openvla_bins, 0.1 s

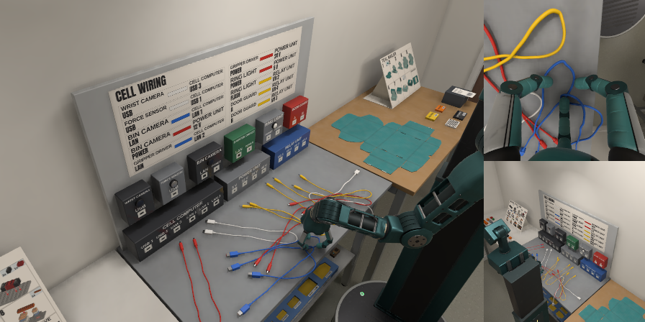R 245 292 1206, -1 79 61, 15 60 -78, 37, tips 0 -30 150, 24 14 148, -21 12 147. Base. Camera 976, 1 -79 -61

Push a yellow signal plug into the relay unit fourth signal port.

128 128 128 128 128 128 159 128 128 128 128 128 128 123 131 128 128 128 128
